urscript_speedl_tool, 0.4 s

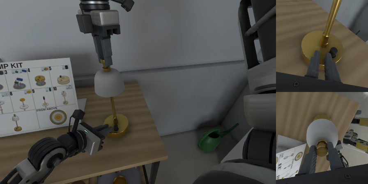R -97 127 332, 0 100 0, 70 0 -71, 24. L -123 397 292, 47 51 72, 84 1 -55, 12. Base. Head -34 36. Camera 1244, 0 59 81, 100 0 0

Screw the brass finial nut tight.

speedl(in_tool([-0.002, -0.001, 0.000, 0.00, 0.00, 1.04]), a=5) # right
rq_move(220) # right
speedl(in_tool([0.000, 0.000, 0.000, 0.00, 0.00, 0.00]), a=5) # left
rq_move(226) # left
set_base([0.000, 0.000, 0.000])
set_head([0.00, 0.00])
